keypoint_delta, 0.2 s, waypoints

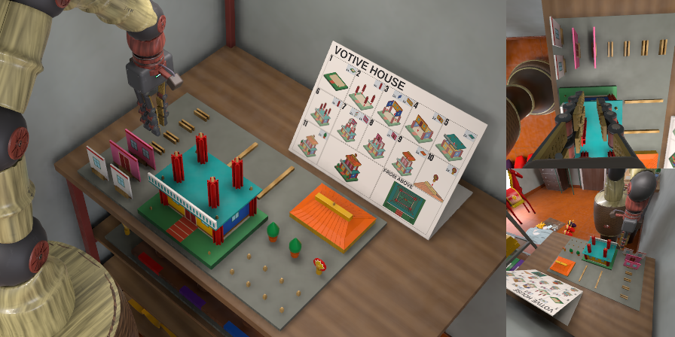R -216 1239 1244, 0 100 -1, 67 1 74, 20. Base. Camera 1461, 0 75 66, 100 0 0

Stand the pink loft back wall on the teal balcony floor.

R463520542499500504499500504 B500500500
